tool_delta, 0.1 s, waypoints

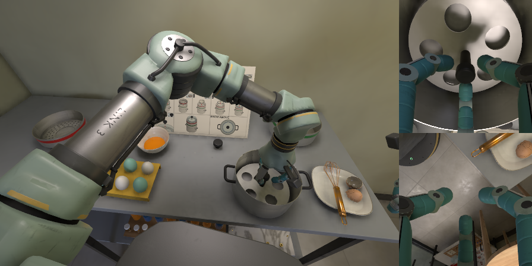R 413 348 150, 0 100 0, 98 0 18, 36, tips 0 -26 146, 22 13 147, -22 13 147. L 208 480 298, 0 100 0, -80 0 -60, 33, tips 0 24 147, 21 -12 146, -22 -12 147. Base. Head 14 44. Camera 566, 0 70 72, 100 0 0

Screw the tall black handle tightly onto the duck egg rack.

R500500500499500501499t500500500i499500498m501499499 L499500498500500478500t500500500i500500500m499500500 B500500500 E505500
